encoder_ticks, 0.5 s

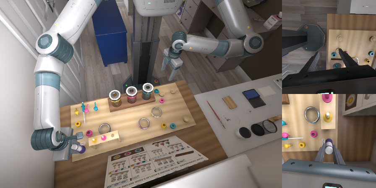R joints 61 42 -70 42 75 -74 -87, 696 -547 926, 0 0 -100, 100 -9 0, 29. L joints 63 22 -99 130 59 -92 35, 350 40 989, 0 0 -100, 97 26 0, 84. Torso joints 929. Base. Camera 838 -274 1656, -47 15 -87, 20 98 5
2737,2526,1257,2526,2907,1210,1062,29,2763,2294,922,3527,2714,997,2442,84,929,0,0,2048

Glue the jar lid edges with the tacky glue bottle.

2741,2537,1258,2549,2906,1199,1073,53,2724,2324,922,3552,2587,1050,2472,81,929,0,0,2048
